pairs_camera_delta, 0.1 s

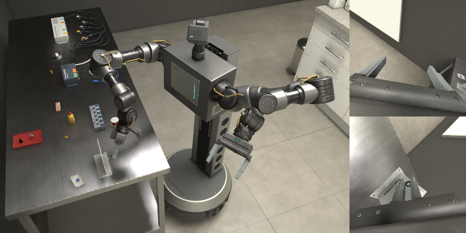R -290 187 1491, -31 95 9, 13 14 -98, 15. L 175 183 1121, -54 81 -21, -80 -42 44, 110. Base. Camera 1291, 1 -71 -70

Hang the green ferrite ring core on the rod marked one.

R: position x=-1 y=+0 z=+0 rotation rx=+0.0 ry=+0.1 rz=+0.0 grip=-15 | L: position x=-1 y=+0 z=+0 | base forward=+0 left=+0 turn_left=+0.0
